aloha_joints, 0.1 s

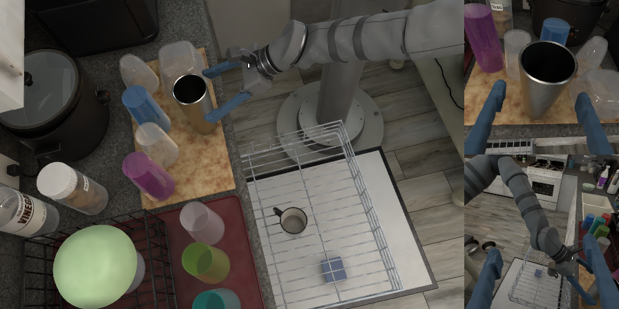R joints 146 68 -99 139 -70 41 -9, 344 -57 1346, 40 84 -38, 92 -32 24, 124. L joints 123 22 -128 117 42 -31 -78, 569 -65 1073, 57 -59 -58, -72 -69 0, 108. Camera 820 349 1834, -20 -33 -92, -64 76 -14
[2.140, 0.386, -2.227, 2.041, 0.732, -0.546, -1.354, 0.87, 2.545, 1.184, -1.733, 2.423, -1.218, 0.714, -0.162, 1.00]

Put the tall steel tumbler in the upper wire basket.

[2.049, 0.313, -2.208, 1.926, 0.697, -0.543, -1.349, 0.87, 2.544, 1.185, -1.732, 2.423, -1.216, 0.713, -0.164, 1.00]
